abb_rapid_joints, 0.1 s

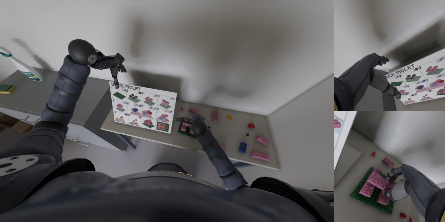R joints -2 14 -31 108 -17 -74 51, 443 -137 827, 2 0 -100, 97 -26 2, 25, tips 15 27 124, 25 67 125, 6 67 124, -10 43 56, -22 42 51. L joints 35 42 -17 117 40 -98 31, 533 283 1111, 0 0 -100, -100 0 0, 96, tips 15 12 123, 21 -106 124, 4 -106 125, -13 -107 122, -28 -104 102. Torso joints 811. Base. Camera 114 7 1508, 52 5 -85, 9 -100 0
T_ROB_R: MoveAbsJ [-1.7,13.9,-31.0,108.1,-17.3,-73.9,51.0], vmax, fine, tool0;
T_ROB_R: g_MoveTo 24.9;
T_ROB_R: Set_thumb [15.5,27.1,124.0];
T_ROB_R: Set_index [24.9,66.8,124.9];
T_ROB_R: Set_middle [5.9,67.1,124.3];
T_ROB_R: Set_ring [-10.0,43.1,56.1];
T_ROB_R: Set_little [-22.0,41.9,51.0];
T_ROB_L: MoveAbsJ [35.2,42.4,-17.3,117.2,39.8,-97.6,30.6], vmax, fine, tool0;
T_ROB_L: g_MoveTo 96.0;
T_ROB_L: Set_thumb [15.1,12.0,123.1];
T_ROB_L: Set_index [21.1,-105.7,124.2];
T_ROB_L: Set_middle [4.0,-106.2,125.3];
T_ROB_L: Set_ring [-12.5,-106.9,121.5];
T_ROB_L: Set_little [-28.1,-104.4,102.2];
Set_torso [811.4];
Set_base [0.0,0.0,0.0];

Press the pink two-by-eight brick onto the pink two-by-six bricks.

T_ROB_R: MoveAbsJ [-1.9,13.9,-31.0,108.6,-17.5,-74.1,50.9], vmax, fine, tool0;
T_ROB_R: g_MoveTo 12.2;
T_ROB_R: Set_thumb [15.4,26.1,124.0];
T_ROB_R: Set_index [25.9,66.8,124.9];
T_ROB_R: Set_middle [5.9,66.1,124.3];
T_ROB_R: Set_ring [-10.2,42.9,56.0];
T_ROB_R: Set_little [-21.5,41.5,51.3];
T_ROB_L: MoveAbsJ [35.5,42.4,-17.4,117.1,39.8,-97.8,30.6], vmax, fine, tool0;
Set_torso [810.6];
Set_base [0.1,0.0,0.0];
